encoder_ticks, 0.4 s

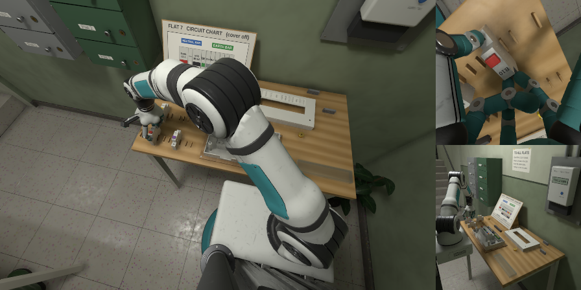R joints -61 44 83 4 47 58, 362 574 65, 0 12 -99, 100 0 0, 45, tips 0 -59 147, 111 -36 130, 9 13 147, -10 13 147, 20 7 93. Torso joints 685. Base. Camera 2 205 759, 43 10 -90, 23 -97 0
1355,2548,2993,2099,2583,2707,45,0,-59,147,111,-36,130,9,13,147,-10,13,147,20,7,93,685,0,0,2048

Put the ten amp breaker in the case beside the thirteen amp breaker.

1354,2549,2996,2099,2578,2707,41,0,-52,147,111,-36,130,6,9,146,-7,9,146,20,7,93,685,0,0,2048
